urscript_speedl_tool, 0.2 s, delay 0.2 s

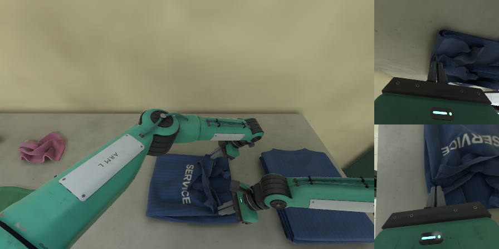R 123 633 190, -59 81 0, -1 0 100, 3. L 117 633 418, -58 81 0, 0 0 -100, 3. Base. Head 0 46. Camera 1478, 0 72 70, 100 0 0

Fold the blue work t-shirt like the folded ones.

speedl(in_tool([-0.014, -0.004, -0.005, 0.00, 0.00, 0.00]), a=5) # right
rq_move(213) # right
speedl(in_tool([0.011, 0.004, -0.001, -0.01, -0.01, 0.01]), a=5) # left
rq_move(212) # left
set_base([0.000, 0.000, 0.00])
set_head([0.00, 0.00])
